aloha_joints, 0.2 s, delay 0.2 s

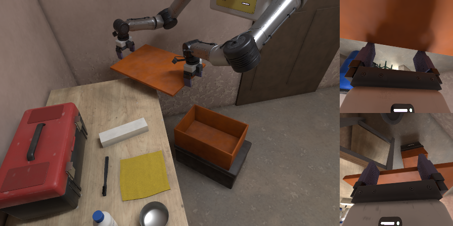R joints 3 40 8 94 36 -101 -105, 409 -531 970, 0 -6 -100, -98 -18 1, 94. L joints 71 7 -114 107 65 -75 29, 317 -38 962, 0 6 -100, -98 -18 -1, 94. Torso joints 524. Base. Camera 995 578 1629, -44 -55 -71, -73 68 -6
[1.242, 0.114, -1.994, 1.868, 1.126, -1.315, 0.507, 1.00, 0.060, 0.692, 0.148, 1.639, 0.622, -1.769, -1.840, 1.00, 0.524, 0.000, 0.000, 0.000]

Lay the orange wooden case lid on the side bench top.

[1.241, 0.104, -1.971, 1.861, 1.120, -1.290, 0.506, 1.00, 0.057, 0.674, 0.150, 1.657, 0.648, -1.784, -1.827, 1.00, 0.525, 0.097, -0.060, -0.019]
